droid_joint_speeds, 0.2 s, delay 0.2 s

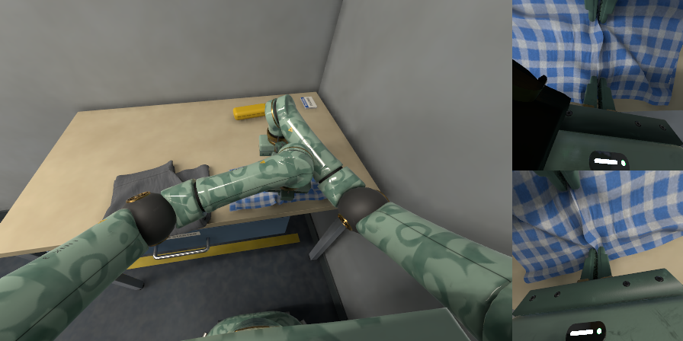R joints 54 2 -30 68 152 135 -20, 572 -114 813, 0 0 -100, 5 100 0, 4. L joints 63 -8 -77 78 70 -112 105, 466 -119 816, 30 -5 -95, -15 -99 0, 4. Torso joints 290. Base. Head -6 52. Camera 159 -7 1319, 62 -6 -78, -10 -100 0

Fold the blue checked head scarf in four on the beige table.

[0.01, 0.04, 0.04, 0.06, 0.05, 0.09, -0.05, 0.94, -0.01, 0.07, 0.03, 0.13, -0.01, 0.03, 0.02, 0.94, 0.000, 0.000, 0.000, 0.00, 0.00, 0.00]
